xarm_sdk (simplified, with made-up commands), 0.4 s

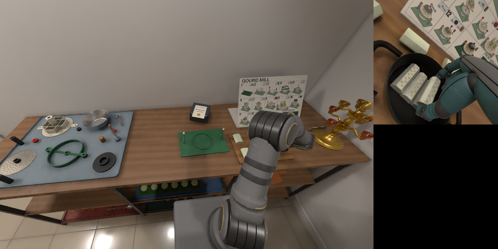R 395 -351 43, 0 -2 -100, 96 -26 1, 33, tips 13 8 104, 13 70 105, 5 37 62. Base. Head -6 47. Camera 19 150 662, 68 -7 -73, -10 -99 0
arm.set_servo_cartesian([395.4, -350.9, 42.8, 179.7, 0.9, 74.8])
arm.set_gripper_position(347)
arm.move_thumb(12.8, 7.8, 104.4)
arm.move_index(12.9, 70.0, 105.3)
arm.move_middle(5.5, 36.6, 61.5)
base.move(0.0, 0.0, 0.0)
head.move(-5.8, 47.0)

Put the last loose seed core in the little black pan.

arm.set_servo_cartesian([395.4, -351.2, 44.2, 179.9, 1.3, 74.9])
arm.set_gripper_position(168)
arm.move_thumb(13.8, 19.7, 103.4)
arm.move_index(13.9, 58.9, 104.4)
arm.move_middle(5.4, 36.8, 59.3)
base.move(0.0, -0.1, 0.0)
head.move(-5.9, 47.0)
